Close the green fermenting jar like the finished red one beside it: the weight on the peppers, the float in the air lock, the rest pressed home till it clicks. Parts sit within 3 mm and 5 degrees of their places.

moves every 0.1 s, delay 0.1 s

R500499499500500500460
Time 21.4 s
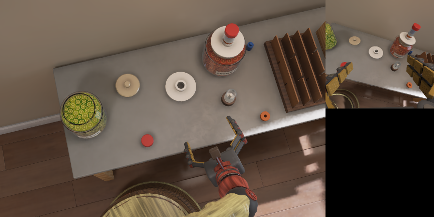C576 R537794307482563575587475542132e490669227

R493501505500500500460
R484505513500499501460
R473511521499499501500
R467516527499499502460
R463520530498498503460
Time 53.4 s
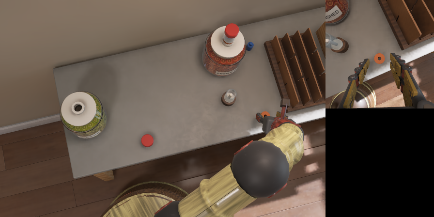C576 R597851331505592540599500486056e549698271

R500506501
R500514503
R499519505
R499517504500500500487
R500512502
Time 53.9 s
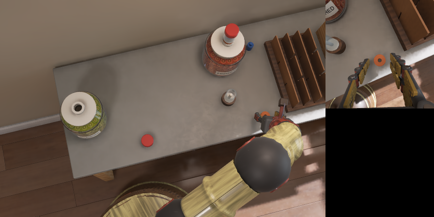C576 R597858333505592540599500487056e551702273

R500507500
R500503499
hold
R499499499
R499499499500500500460
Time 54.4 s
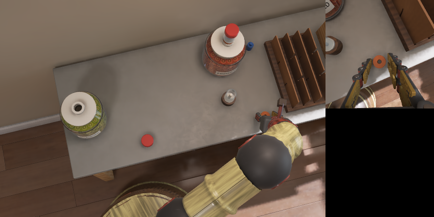C576 R597861333505592540599500486043e553706275

R499498499501500500460
R499498499501500500461
hold
hold
hold
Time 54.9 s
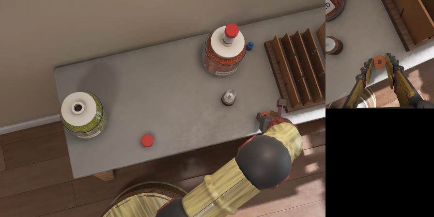C576 R597861334505591540599500486032e553706275

hold
hold
hold
hold
R497484498500499499500
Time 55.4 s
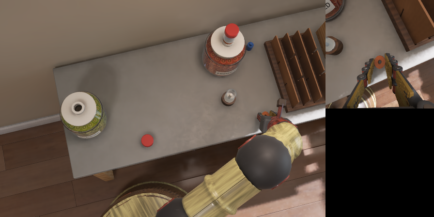C576 R597861334505591540599500486028e553706275

R492470498500498499500
R479460498500496500500
R465461498499494501500
R457463499499493500500
R453466498500492500500
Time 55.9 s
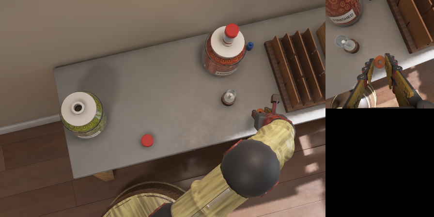C576 R587845333504592540600499492028e544694271

R450470498500491501500
R449472498500490501500
R448474498500489501500
R447476498500489501500
R446477498500489501500
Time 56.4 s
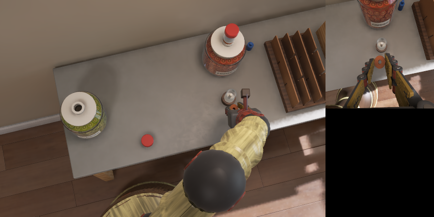C576 R561831333498592540600499509028e525681264

R446477498500489501500
R446478498500488502500
R446479498500488502500
R446480498500488501500
R445480498500488501500
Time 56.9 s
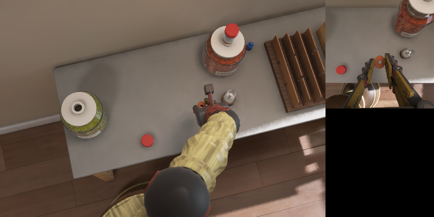C576 R533820333489592539596499528028e508672256

R444481498500487501500
R444481498500487501500
R445482498500487501500
R445483498500488501500
R444484498500488501500
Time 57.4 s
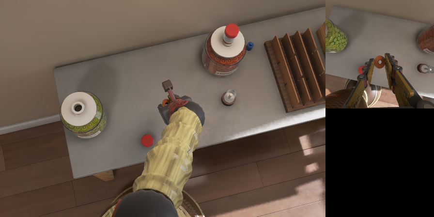C576 R504811333482592535587499549028e496668246

R443484498500488501500
R443485498500488502500
R444486498500489502500
R444487498500490502500
R443488498500490501500
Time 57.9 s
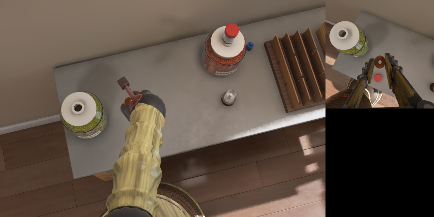C576 R475805333475592531576499565028e489666239

R443490498500490501500
R443493498500491502500
R443499498500491502500
R446505498500492502500
R458514499500494502500
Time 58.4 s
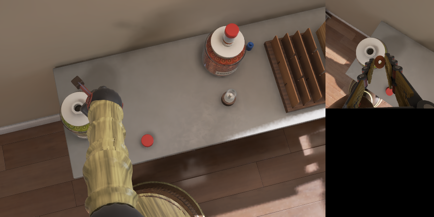C576 R445803333471592526565499576028e485666240

R472520499500496502500
R487519499
R496513499501499501500
R501506499
hold
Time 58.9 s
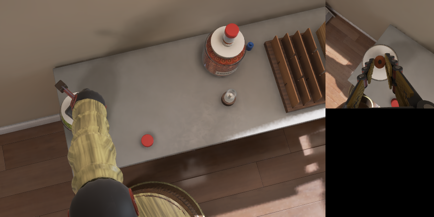C576 R435811333468592525561500579029e480668250

hold
hold
hold
hold
hold
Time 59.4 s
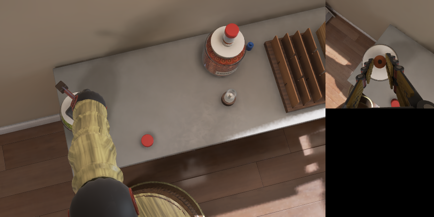C576 R435812333468591525561500579032e480669251

hold
hold
R502498500
hold
hold
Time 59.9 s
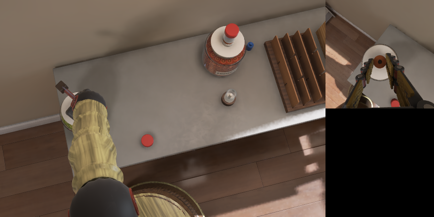C576 R435812333468591525561500579033e480669251

hold
R501500499
R500502499
R500503499
R501502499
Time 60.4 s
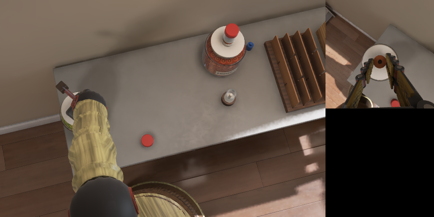C576 R435812333468592525561500579033e479669251

R501502500
R501503500
hold
hold
R501498499
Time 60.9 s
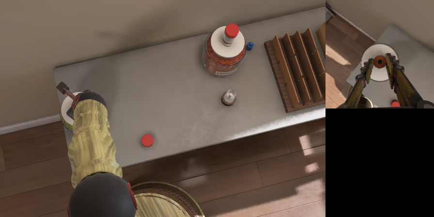C576 R435814333468592525561500579033e479670253

hold
R501499499
R501502499
R501505499
R501509499
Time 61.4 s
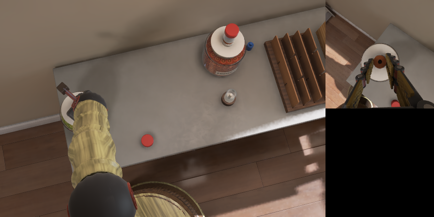C576 R435815333468592525561500579033e479670253

R501510499
R502511499
R502513499
hold
hold
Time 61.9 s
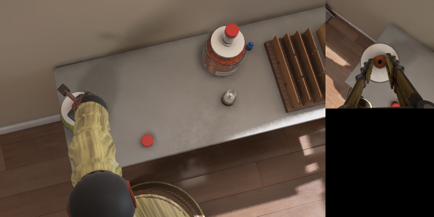C576 R435817333468591526561499579033e478671255

R501507499
R501502499499500500500
R501500499
R501498500
hold
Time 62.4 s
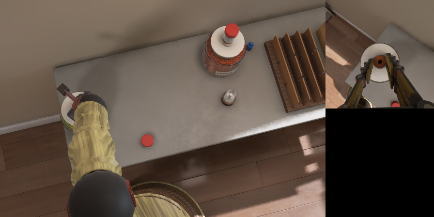C576 R435817333468591526561499579033e478670254

R501497500
hold
hold
R501498500500500501511
R501499500500500501514
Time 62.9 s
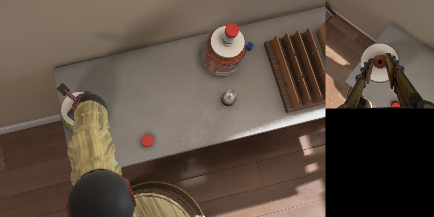C576 R435817333469591525561499579033e478670254

hold
hold
hold
R501499499
hold
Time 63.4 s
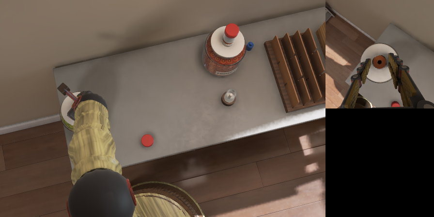C576 R435817333468591525561500579047e478670254

hold
hold
hold
R503488498
R507476496500500500513
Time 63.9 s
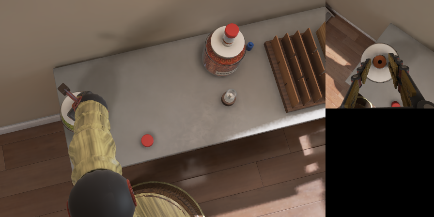C576 R435816333468591525561500579047e478670254

R519468495501503501500
R532468495501505502500
R543475498503507504500
R551486500504508505500
R555495501505510506500
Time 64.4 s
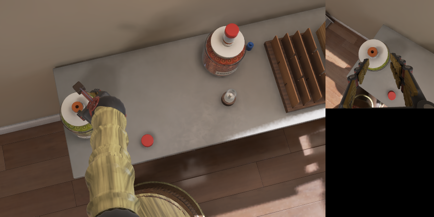C576 R449802331466589531567500574060e486666239

R556499502506511506500
R556503502508511506500
R556506502509512506500
R556508503509513506500
R556509504509514505500
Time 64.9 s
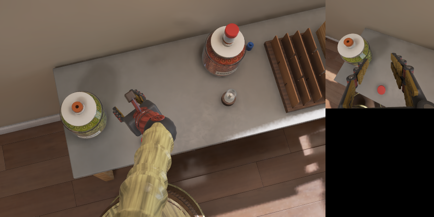C576 R478803332463579549580500560060e489669231

R556510504508514504500
R555511504508514503500
R555512504507514502500
R555514504505515502500
R555515505503515501500
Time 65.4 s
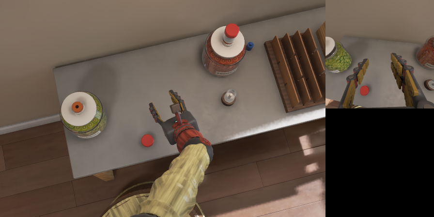C576 R507809334471568567592500539060e495675237

R555516505502514499500
R555517505501514499500
R554518505500514499500
R553520506500513499500
R552522507500512499500
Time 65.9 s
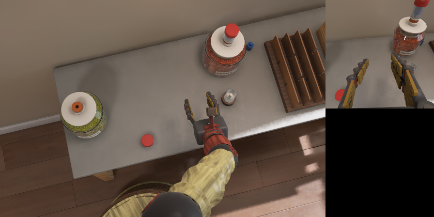C576 R535819336487566574599501516060e507682246

R550525508500512499500
R548527509500512499500
R542531510500510499500
R536534512500508499500
R523532512500507499500
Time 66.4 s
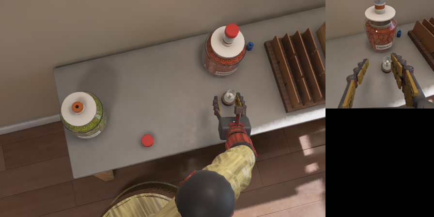C576 R560834341500566575600501499060e522693256

R511525510
R502514505
hold
R500499499
hold
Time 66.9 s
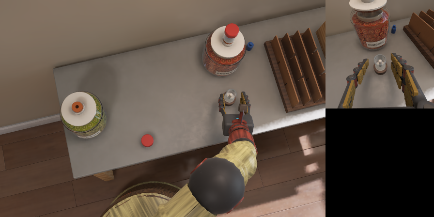C576 R564843345504566575600500494060e529702263

R500499499500501500500
hold
hold
hold
R500499499
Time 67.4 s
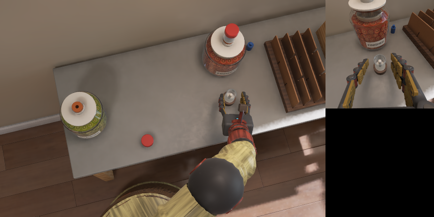C576 R564843345505566575600500493060e528702263

R500503501
R500510503
R500515505
R500516507
R500515507
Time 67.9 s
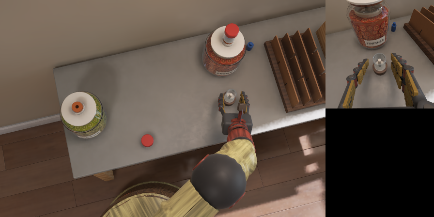C576 R565848347505566575600500493060e530706266

R499515506
R500512504501500500486
R500508503
R500504501
hold
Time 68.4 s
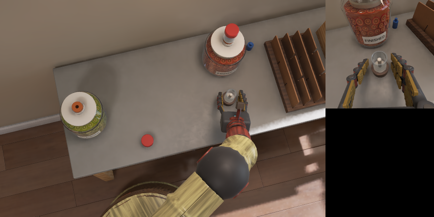C576 R565856350505566575600501493060e533713270

hold
R500498498500500499460
R500498499500500499460
R500498499500500500460
R500498499500500500490
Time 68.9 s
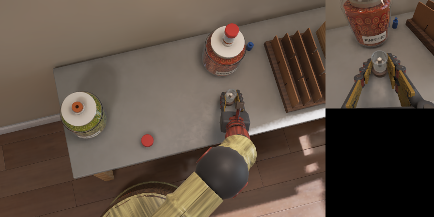C576 R565856350505566575600500493037e533713270

R500498499500500500490
R499498499500500500490
hold
hold
hold
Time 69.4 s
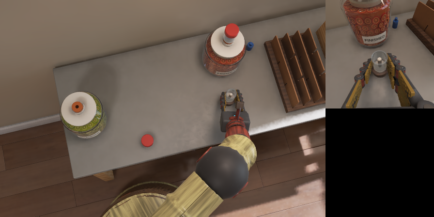C576 R565856350505566575600500493037e533713270

hold
hold
hold
hold
R499498499
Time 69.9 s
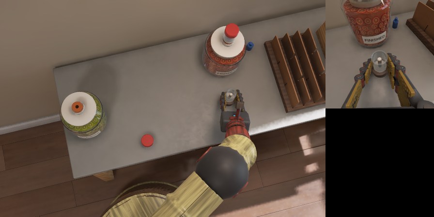C576 R565856350505566575600500493037e533713270

hold
R499498498
hold
hold
R500487499
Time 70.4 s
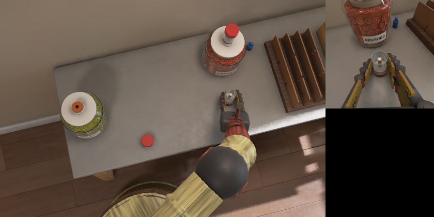C576 R564856350505566575600500493037e533713270

R499475499
R494463498500499500500
R486458496500497500500
R475456495500494500500
R464457494500493500500
